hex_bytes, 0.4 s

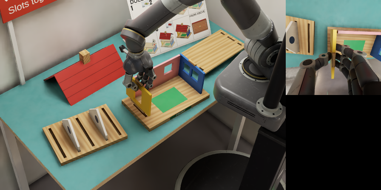R 23 1267 1285, 8 100 6, 80 -10 59, 3, tips 0 -15 175, 30 11 178, 0 11 178, -30 12 178. Camera 1443, 2 72 70, 100 -3 0

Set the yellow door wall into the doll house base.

7E08308D9800800800FFF800800800800800800800800800800800800
